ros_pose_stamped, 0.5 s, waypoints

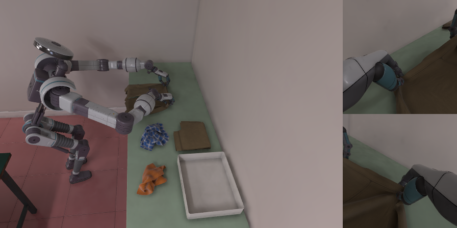R 918 -246 37, 28 12 -95, 95 -18 26, 0, tips 23 52 151, 30 72 155, 6 67 152. L 1023 29 31, 13 -27 -95, -83 49 -25, 0, tips 23 -51 151, 30 -71 155, 6 -68 153. Base. Camera 137 -1584 1371, 38 62 -69, 88 -47 6
right_pose: {position: {x: 0.9177, y: -0.2457, z: 0.0373}, orientation: {x: 0.752, y: 0.640, z: 0.147, w: 0.047}}
right_gripper: {position: 0.0000}
right_thumb: {thumb_x: 0.0225, thumb_y: 0.0523, thumb_z: 0.1510}
right_index: {index_x: 0.0300, index_y: 0.0718, index_z: 0.1547}
right_middle: {middle_x: 0.0059, middle_y: 0.0674, middle_z: 0.1524}
left_pose: {position: {x: 1.0231, y: 0.0292, z: 0.0309}, orientation: {x: 0.479, y: -0.865, z: 0.152, w: 0.009}}
left_gripper: {position: 0.0000}
left_thumb: {thumb_x: 0.0232, thumb_y: -0.0512, thumb_z: 0.1513}
left_index: {index_x: 0.0296, index_y: -0.0712, index_z: 0.1545}
left_middle: {middle_x: 0.0063, middle_y: -0.0680, middle_z: 0.1530}
base: {forward: 0.0000, left: 0.0000, turn_left: 0.000}

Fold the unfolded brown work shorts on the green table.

right_pose: {position: {x: 0.9178, y: -0.2460, z: 0.0382}, orientation: {x: 0.752, y: 0.640, z: 0.148, w: 0.046}}
right_gripper: {position: 0.0134}
right_thumb: {thumb_x: 0.0214, thumb_y: 0.0412, thumb_z: 0.1531}
right_index: {index_x: 0.0293, index_y: 0.0748, index_z: 0.1548}
right_middle: {middle_x: 0.0059, middle_y: 0.0746, middle_z: 0.1545}
left_pose: {position: {x: 1.0231, y: 0.0298, z: 0.0311}, orientation: {x: 0.479, y: -0.864, z: 0.152, w: 0.008}}
left_gripper: {position: 0.0134}
left_thumb: {thumb_x: 0.0213, thumb_y: -0.0411, thumb_z: 0.1532}
left_index: {index_x: 0.0296, index_y: -0.0747, index_z: 0.1549}
left_middle: {middle_x: 0.0061, middle_y: -0.0758, middle_z: 0.1546}
base: {forward: 0.0002, left: 0.0000, turn_left: 0.000}
